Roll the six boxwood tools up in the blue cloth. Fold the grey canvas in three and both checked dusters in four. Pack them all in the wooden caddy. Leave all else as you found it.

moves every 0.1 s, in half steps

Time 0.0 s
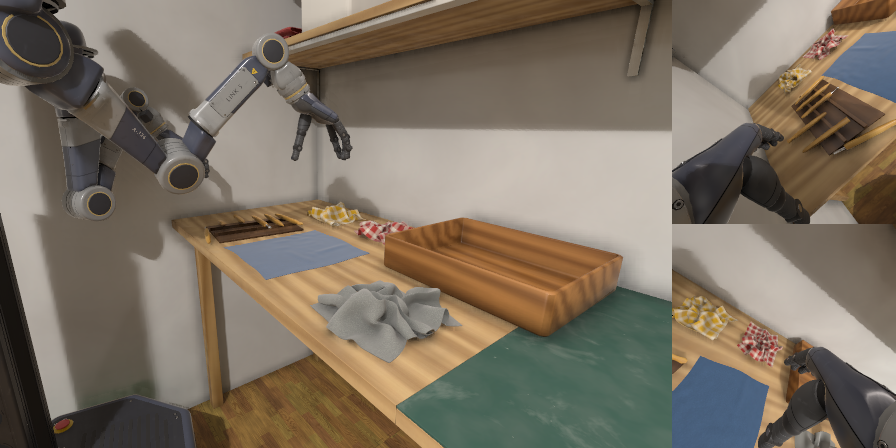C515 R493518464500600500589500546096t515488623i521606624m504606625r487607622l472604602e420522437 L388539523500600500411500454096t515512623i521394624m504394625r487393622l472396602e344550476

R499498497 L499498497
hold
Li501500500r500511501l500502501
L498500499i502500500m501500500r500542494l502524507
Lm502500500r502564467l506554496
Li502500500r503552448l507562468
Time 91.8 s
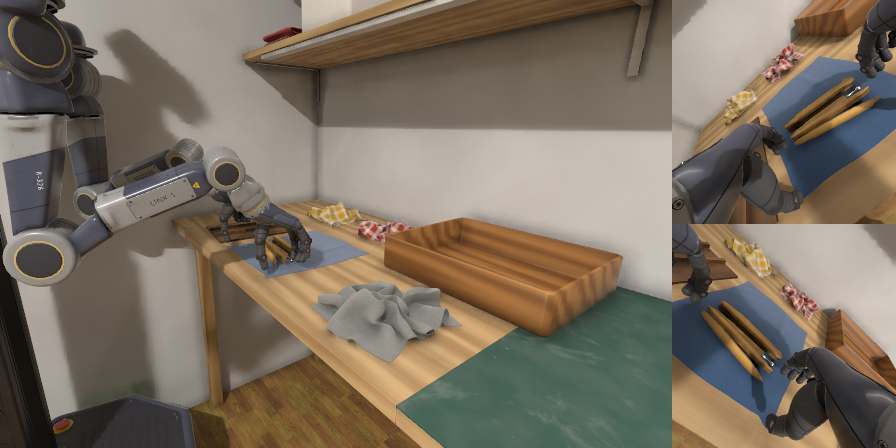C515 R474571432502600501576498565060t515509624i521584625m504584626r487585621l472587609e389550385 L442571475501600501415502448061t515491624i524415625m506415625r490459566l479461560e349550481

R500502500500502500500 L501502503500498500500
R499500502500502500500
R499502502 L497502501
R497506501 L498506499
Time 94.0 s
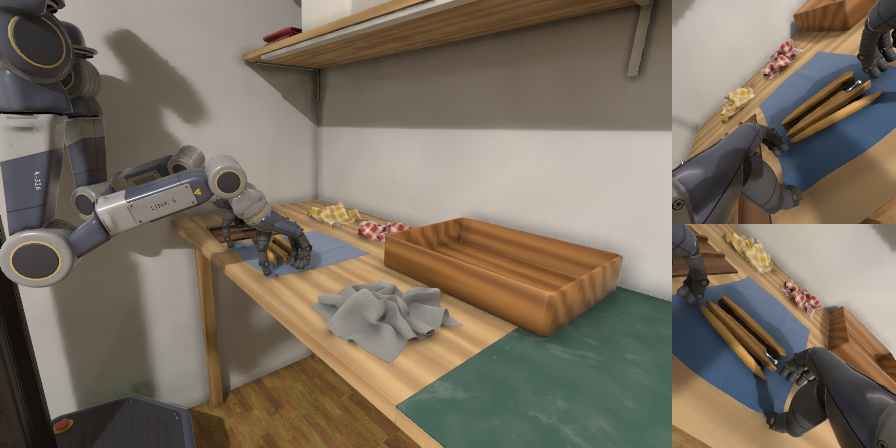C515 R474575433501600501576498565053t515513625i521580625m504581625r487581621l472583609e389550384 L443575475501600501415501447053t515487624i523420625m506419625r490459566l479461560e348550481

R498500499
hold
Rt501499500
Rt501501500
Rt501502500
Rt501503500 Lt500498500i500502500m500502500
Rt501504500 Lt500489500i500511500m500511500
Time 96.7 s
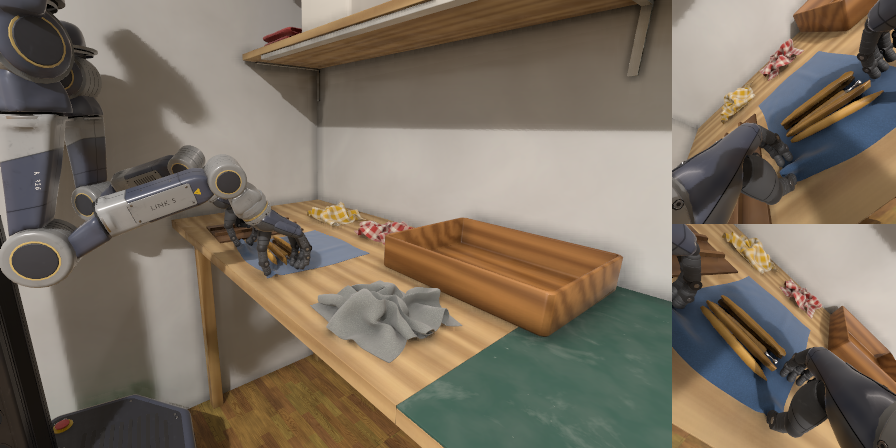C515 R474575433501600501576499564052t515513624i521580625m504581625r487581621l472583609e389550384 L443575475501600501415501447018t515470624i523437625m506437625r490459564l478461558e348550481

Lr500500501
Ll501500501
hold
hold
hold
hold
hold
hold
hold
hold
Rt499499500
hold
hold
hold
hold
Rt500499500
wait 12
Rt501499500
hold
hold
hold
hold
R498500499
hold
hold
R501502498
hold
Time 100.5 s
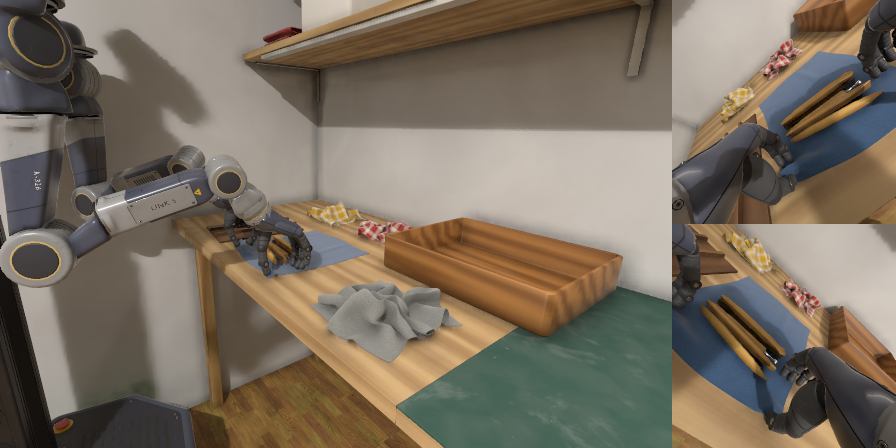C515 R474575433501600501576498565053t516512624i521580625m504581625r487581621l472583609e389550384 L443575475501600501415501447018t515470624i523437625m506437625r490459565l479461558e348550481

Rt499501500
R498502499
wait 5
L501500498
hold
hold
Rt498501500
hold
Lt500497500i500501500m500501500
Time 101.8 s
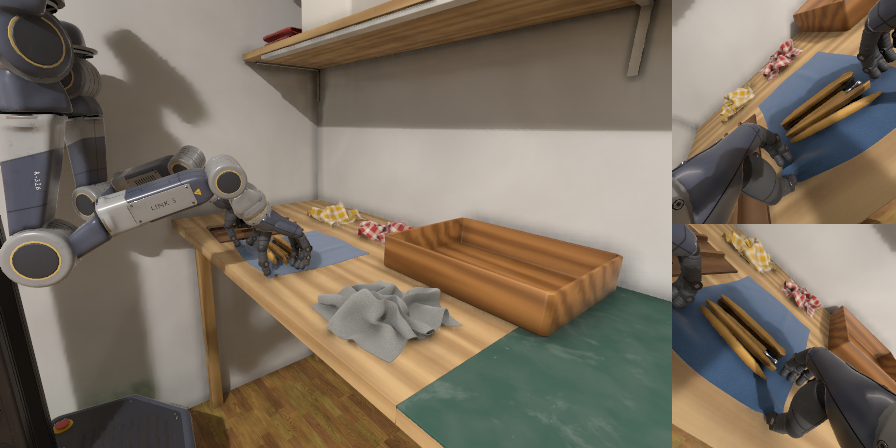C515 R474575433501600501576499564053t515513624i521580625m504581625r487581621l472583609e389550384 L443575475501600501415501447018t515470624i523437625m506437625r490459565l479461558e348550481

R497500496t499501500 Lt501492498i500504499m500504499r500500499l500500499
Lt501486496i499507498m500507497r499500497l500500497
R496500498 Lt501486495i499507497m500507497
Lt501490497i499505498r500500497
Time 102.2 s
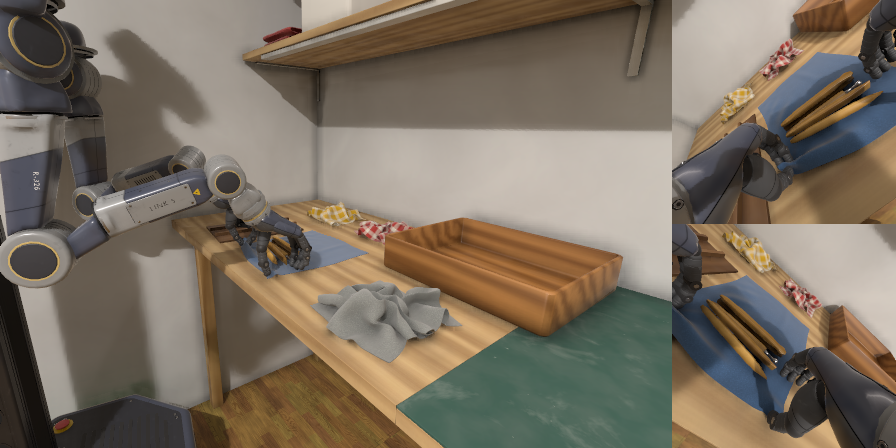C515 R474575432501600501576499564051t514514624i521580625m504581626r487581621l472583609e389550384 L443575475501600501415501447000t516458621i523442624m506443622r490459562l479461556e348550481

Lr500500497l501499498
Lm500502500l501499498
Rt500499500 Li500504500r500499497l500499498
Lt500494498i500505499m500503499l500500498
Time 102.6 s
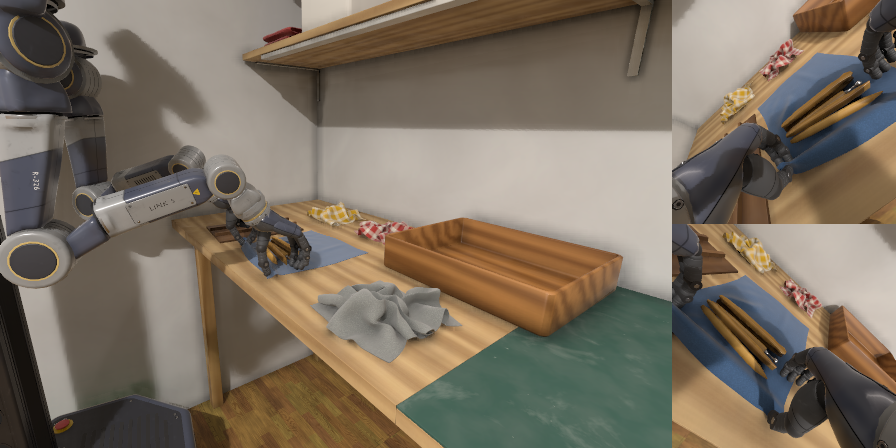C515 R474575432501600501576498565051t514514624i521580625m504581626r487581621l472583609e389550383 L443575475501600501415502447000t517457621i523443624m506444623r490459559l479460553e348550481

Rt501499500 Li499506499m500503499r500499497l500500498
Lt500493498m500504499l500499498
Lr500499498
Rt501498501 Li499506498
Lt500492497m499504499r499499499
Rt501497500i500502500m500501499r500501500l501501500
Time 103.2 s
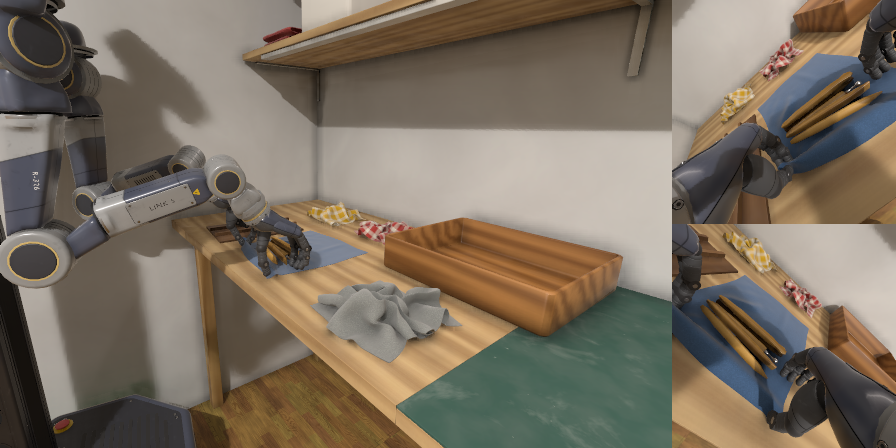C515 R474575432501600501576498565052t515513625i521580625m504581625r487581621l472583609e389550384 L443575475501600501415502447000t517457621i523444624m506445623r490457556l478459551e348550481

R498500499t501495500i500503500m500503500r500503500l501503500
R500498500l500503500 Lm500504498
Rt501496500 Li499507498
Rt500499500
Rt499501500
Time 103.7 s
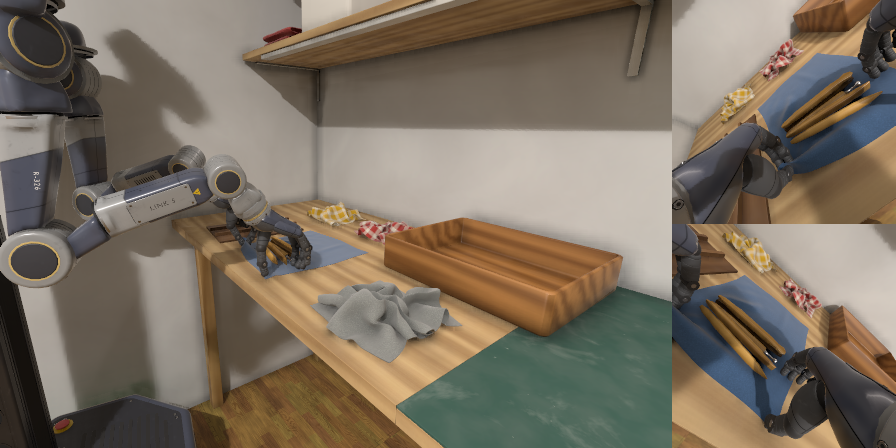C515 R474575432501600501576498565059t515509625i521583625m504583625r487584621l472586609e389550384 L443575475501600501415502447000t517457622i523444625m506446623r489457556l478459551e348550481

Lt500491497
R497500501 Lm500504498
hold
R500500500
R500500500
Rt501501500
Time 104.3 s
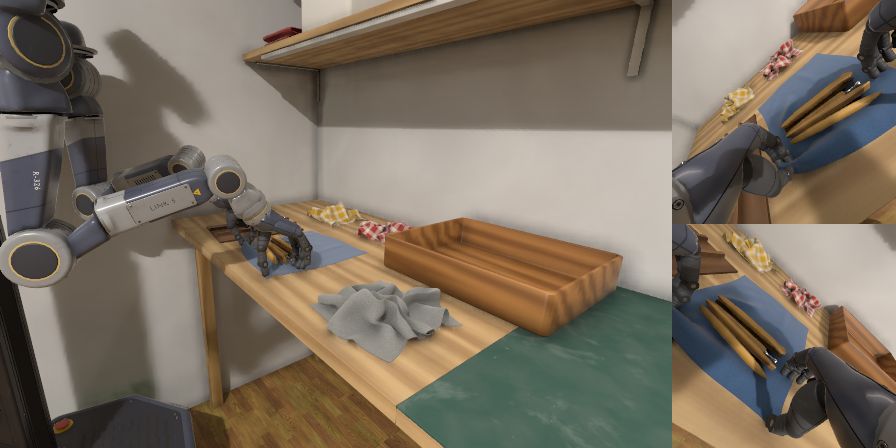C515 R474575432501600501576499564059t515510625i521583625m504583625r487584621l472586609e389550384 L443575475501600501415502447000t517457622i523444625m506446623r489457556l478459551e348550481

hold
Rt500504500i500495500m500495500r500495500l500495500
hold
Rt500505500i500495500m500495500r500495500l500495500
Rt500504500i500495500m500495500r500495500l500496500
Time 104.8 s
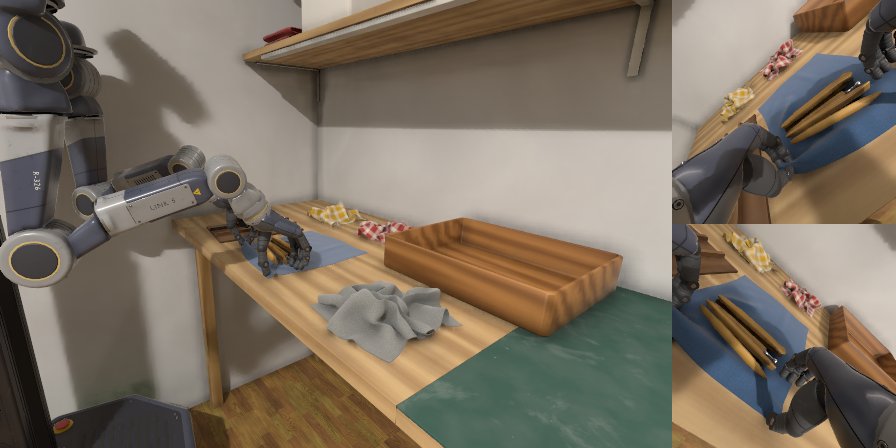C515 R474575432501600501576499565050t515513625i521578625m504578626r487579621l472581609e389550384 L443575475501600501415502447000t517457622i523444625m506446623r489457556l478459551e348550481

Rt500504500i500495500m500495500r500495500l500495500
Rt500504500i500495500m500495500r500495500l500495500
Rt500505500i500496500m500495500r500495500l500495500
Rt500505500i500496500m500495500r500495500l500495500
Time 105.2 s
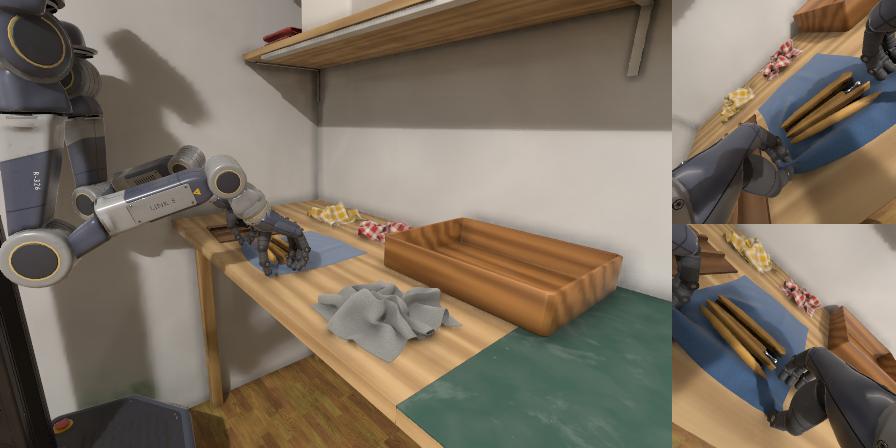C515 R474575432501600501576499565042t515516625i521573625m504573626r487573621l472575609e389550384 L443575475501600501415502447000t517457622i523444625m506446623r489457556l478459551e348550481

Rt500505500i500496500m500495500r500496500l500495500
Rt500506500i500496500m500495500r500496500l500495500
Rt500506500i500496500m500494500r500496500l500495500
Rt500506500i500496500m500494500r500496500l501495500
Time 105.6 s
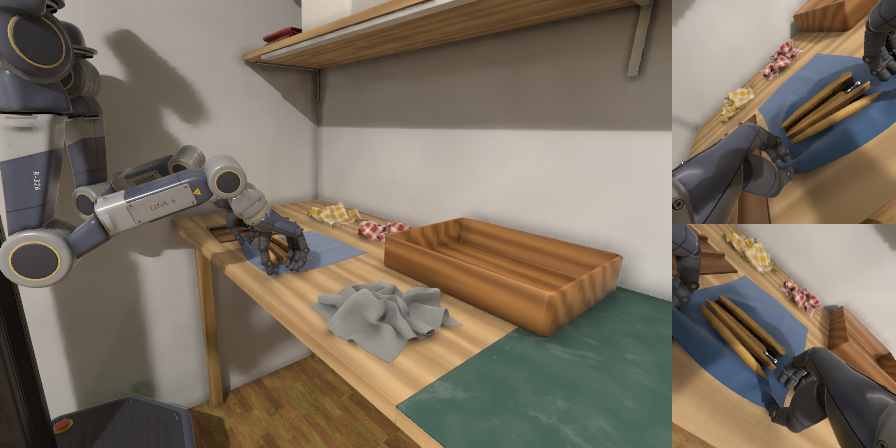C515 R474575432501600501576499565029t515522625i521567625m504565626r487567621l472568609e389550384 L443575475501600501415502447000t517457622i523444625m506446623r489457556l478459551e348550481

Rt500506500i500496500m500494500r500496500l501494500
Rt500507499i500496500m500494499r500496500l500494500
Rt500507499i500496500m500494499r500496500l500495500
Rt500506500i500495500m500495500r500496500l500495500
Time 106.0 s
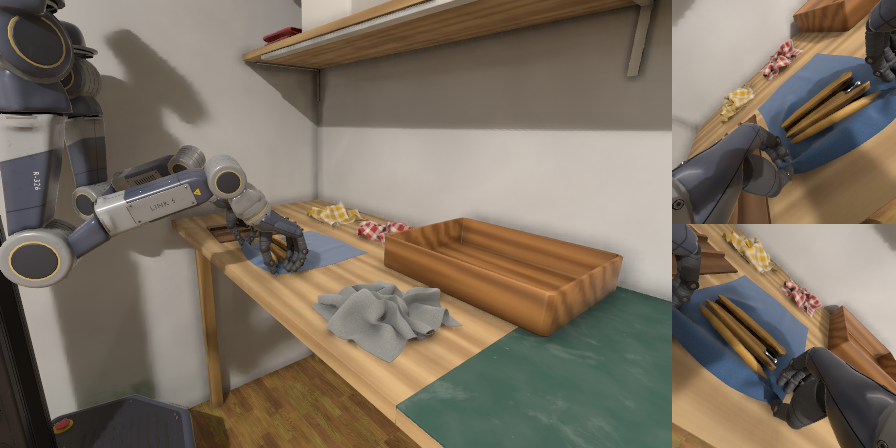C515 R474575432501600501576499565016t515529624i521562625m504558625r487562621l472561609e389550384 L443575475501600501415502447000t517457622i523444625m506446623r489457556l478459551e348550481

Ri500495500m500496500r500496500l500495500
Rt500504500i500495500m500496500r500496500l500495500
Rt500506500i500495500m500495500r500496500l500494500
Rt500506500i500495500m500495500r500496500l500494500
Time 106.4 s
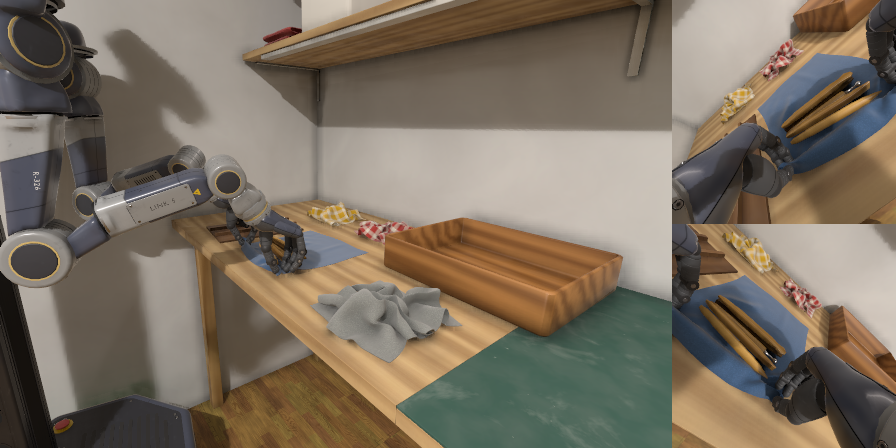C515 R474575432501600501576498565005t515535625i521556625m504552625r487558621l472555609e389550384 L443575475501600501415502447000t517457622i523444625m506446623r489457556l478459551e348550481

Rt500505500i500495500m500495500r500495500l500494500
Rt500506500i500495500m500495500r500495500l501495500
Rt500506500i500495500r500495500
Rt500507500i500494499r500495500
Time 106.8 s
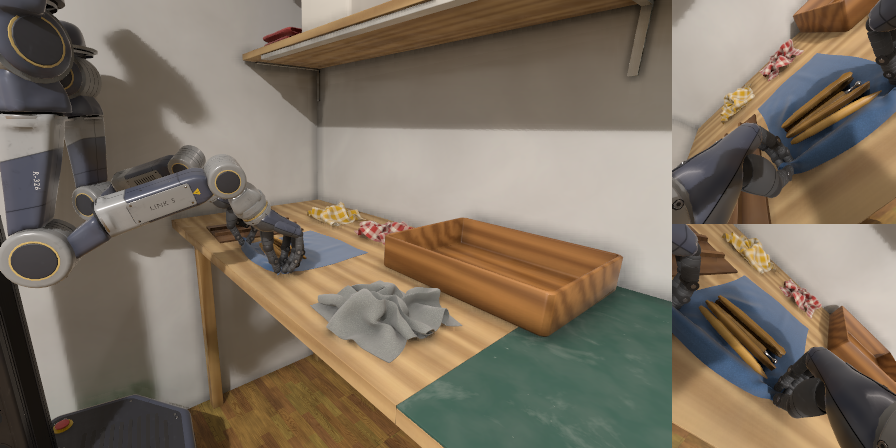C515 R474575432501600501576498565000t515538626i521552626m504549626r487552621l473549610e389550384 L443575475501600501415502447000t517457622i523444625m506446623r489457556l478459551e348550481

Rt500509499r500495500
Rt501510497i500495498m500496498
Rt502516494i499491497m501494497
Rt502522491i498487495m501493496
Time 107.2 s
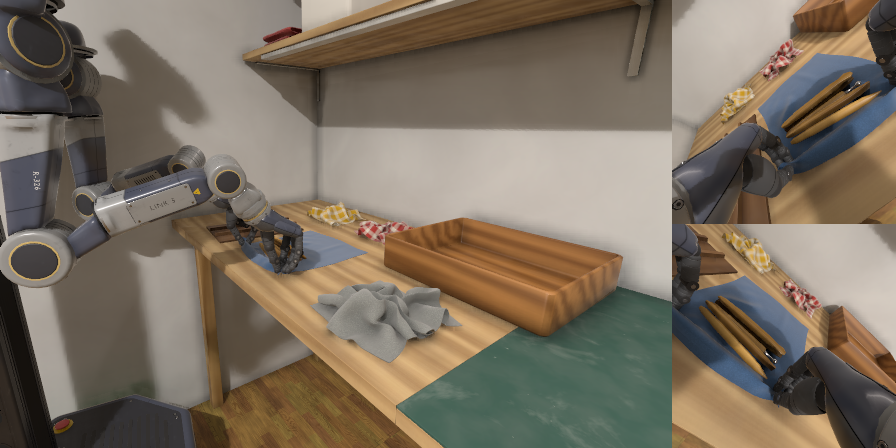C515 R474575432501600501576498565000t515539626i522551626m504549626r487547621l473549610e389550384 L443575475501600501415502447000t517457622i523444625m506446623r489457556l478459551e348550481

hold
hold
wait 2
R500496500 L499496502
R500490500 L499490502
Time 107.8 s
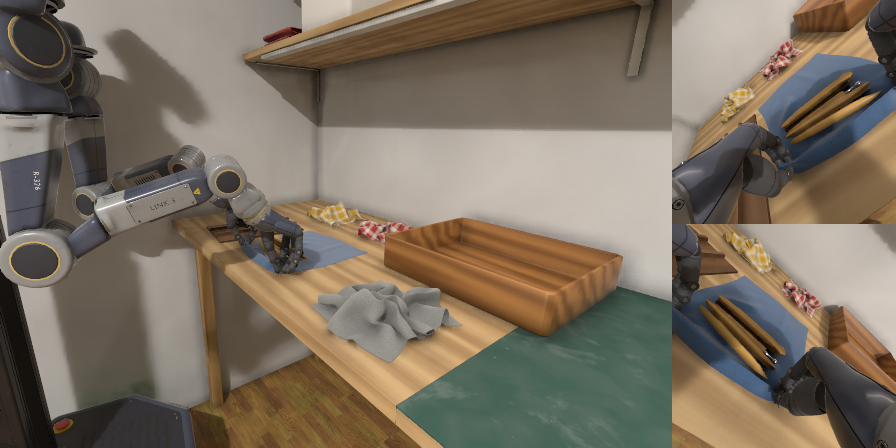C515 R474575432501600501576498565000t514539625i520550626m504548626r487547621l473549610e389550384 L443575475501600501415502447000t517457622i523444625m506446623r489457556l478459551e348550481

R502486501 L501486503
R501484503 L504482502m499505498
R503482504 L503480504
R503480504 L503482504
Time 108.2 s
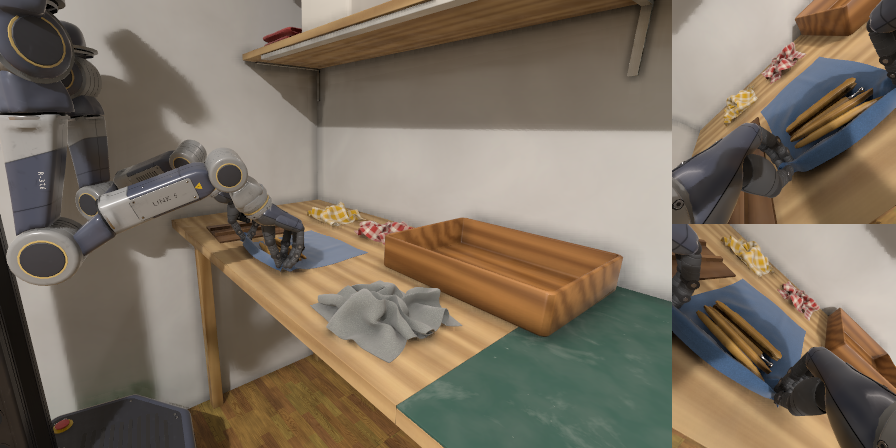C515 R475572433501600501576498565000t514539625i520550626m504548626r487547621l473549610e390550387 L444572476501600501415502447000t517457622i523444625m506446623r489457556l478459551e350550481

R506478505 L508480506m500504498
R508478506 L512478508
R511478510 L513480511
R511478510499500502500 L513480511499500502500i499507497
